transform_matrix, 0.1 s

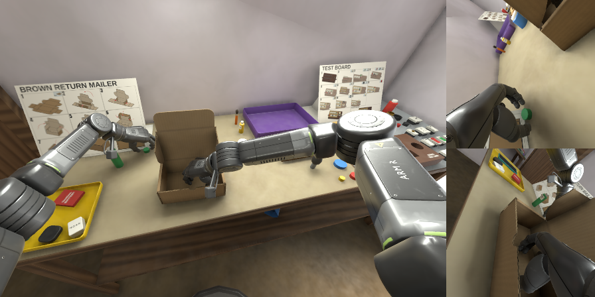R 485 -27 18, 15 -6 -99, 51 86 2, 50, tips 14 17 124, 23 82 125, 6 83 125, -10 40 65, -21 39 58. L 716 181 26, 35 7 -93, -25 97 -2, 39, tips 15 -20 125, 23 -74 125, 6 -74 126, -10 -40 66, -21 -39 60. Base. Camera 114 -19 540, 70 -18 -69, -23 -97 2
right matrix: -0.847 0.512 0.146 0.485 0.509 0.859 -0.059 -0.027 -0.155 0.024 -0.988 0.018; gripper: 0.050; thumb: 0.014 0.017 0.124; index: 0.023 0.082 0.125; middle: 0.006 0.083 0.125; ring: -0.010 0.040 0.065; little: -0.021 0.039 0.058
left matrix: -0.903 -0.249 0.351 0.716 -0.239 0.968 0.075 0.181 -0.358 -0.016 -0.933 0.026; gripper: 0.039; thumb: 0.015 -0.020 0.125; index: 0.023 -0.074 0.125; middle: 0.006 -0.074 0.126; ring: -0.010 -0.040 0.066; little: -0.021 -0.039 0.060
base: 0.000 0.000 0.000

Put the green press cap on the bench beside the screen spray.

right matrix: -0.845 0.517 0.134 0.484 0.511 0.856 -0.082 -0.033 -0.157 -0.001 -0.988 0.002; gripper: 0.057; thumb: 0.015 0.010 0.124; index: 0.023 0.083 0.126
left matrix: -0.903 -0.250 0.351 0.717 -0.239 0.968 0.075 0.181 -0.358 -0.016 -0.933 0.017; gripper: 0.040; thumb: 0.015 -0.019 0.125; index: 0.023 -0.074 0.126; middle: 0.006 -0.074 0.125; little: -0.021 -0.040 0.059
